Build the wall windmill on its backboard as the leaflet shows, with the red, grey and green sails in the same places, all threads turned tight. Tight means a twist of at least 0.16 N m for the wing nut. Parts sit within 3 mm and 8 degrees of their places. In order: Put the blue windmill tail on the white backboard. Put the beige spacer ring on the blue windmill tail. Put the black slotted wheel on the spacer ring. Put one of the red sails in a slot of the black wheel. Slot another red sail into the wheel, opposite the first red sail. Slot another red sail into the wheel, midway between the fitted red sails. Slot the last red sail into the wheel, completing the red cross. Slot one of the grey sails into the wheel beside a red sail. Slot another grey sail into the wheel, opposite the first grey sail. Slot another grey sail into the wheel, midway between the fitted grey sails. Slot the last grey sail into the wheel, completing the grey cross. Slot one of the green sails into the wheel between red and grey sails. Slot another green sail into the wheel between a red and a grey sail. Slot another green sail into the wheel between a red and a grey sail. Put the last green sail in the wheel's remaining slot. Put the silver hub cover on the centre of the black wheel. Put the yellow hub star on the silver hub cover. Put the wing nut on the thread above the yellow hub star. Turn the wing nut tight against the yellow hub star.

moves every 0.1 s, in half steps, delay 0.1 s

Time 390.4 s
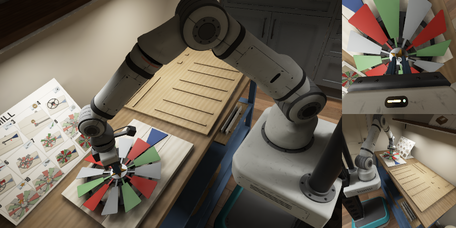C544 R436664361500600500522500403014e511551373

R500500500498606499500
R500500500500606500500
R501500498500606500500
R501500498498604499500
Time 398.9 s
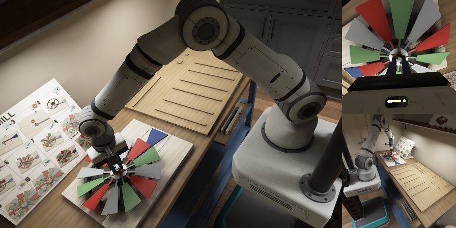C544 R436665362500600501409500458014e511551373

R501500498498606499500
R499500497498606499500
R498500499498606499500
R498500499498606499500
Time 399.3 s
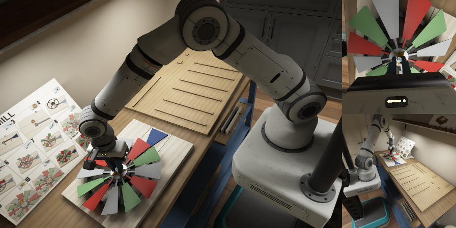C544 R437665362500600500410500543014e511552373

R498500499500604500500
R498500499500598500533
R498500499500564500500
R498500499500520500500
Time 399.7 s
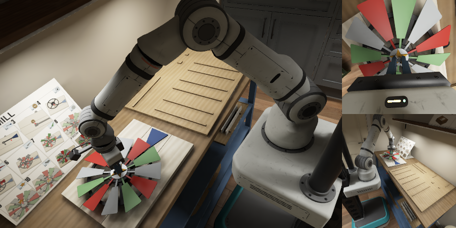C544 R437665361500600501455500589017e511552373

R498500499500464500500
R500500500499418502500
R500500500499396502500
R502498501500394500500
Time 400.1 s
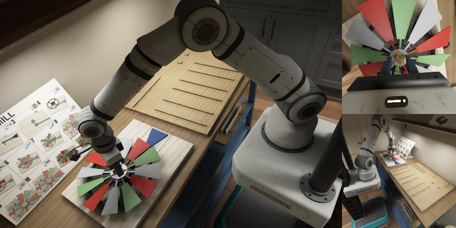C544 R436665361500600500419500558047e511552373

R500498500500394500500
R500500500500394500500
R500500500502394501500
R500500500502392501500
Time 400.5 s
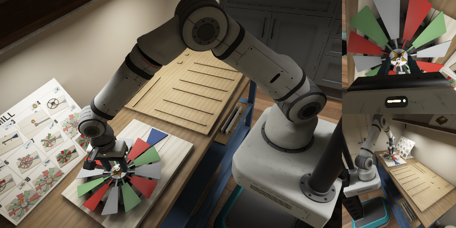C544 R436665361500600500400500494047e511552373

R500500500500392500500
R502500501500394500500
R500500500499394502500
R500498500499394502500
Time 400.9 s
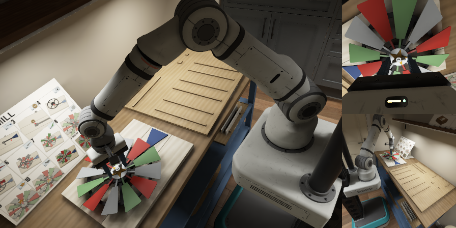C544 R436665361500600500443500418047e511552373

R500498500500394500500
R500500500502394501460
R500500500502394501460
R502500501500400500460
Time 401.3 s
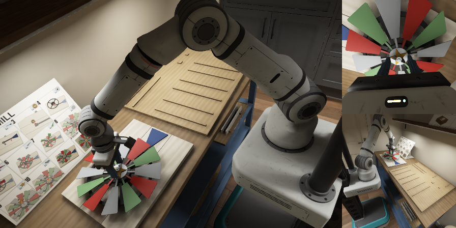C544 R436665361500600500508500400047e511552373

R500500500500438500460
R500500500500478500464
hold
hold
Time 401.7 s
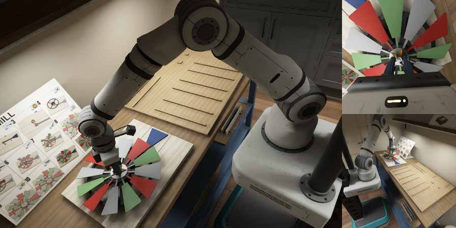C544 R436665361500600500544500410015e511552373

hold
hold
R500500500500538500500
R500500500500576500500
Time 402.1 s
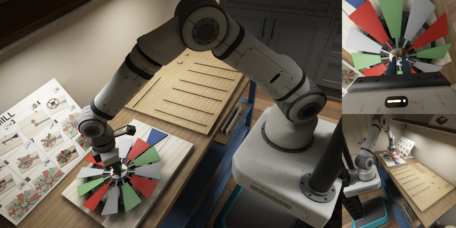C544 R436665361500600500541500409014e511552373

R500500500500592500500
R500500500500594500500
R500500500498594499500
R500500500498592499500
